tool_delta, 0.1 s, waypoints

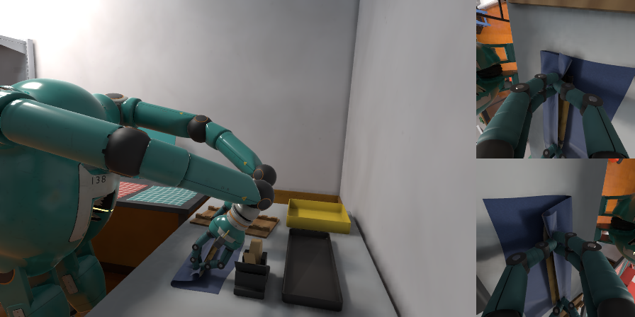R -76 389 709, -57 81 12, -80 -58 16, 0, tips 0 -7 145, 12 4 146, -12 4 146. L -48 388 897, -57 82 11, 80 58 -16, 0, tips 0 5 145, 12 -4 147, -12 -4 147. Base. Camera 420, 1 17 99, 100 -5 0

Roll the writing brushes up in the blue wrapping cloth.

R500501496501500500502t500493500i500509500m500509500 L500500497497500500502t500509500i500491500m500491500 B500500500
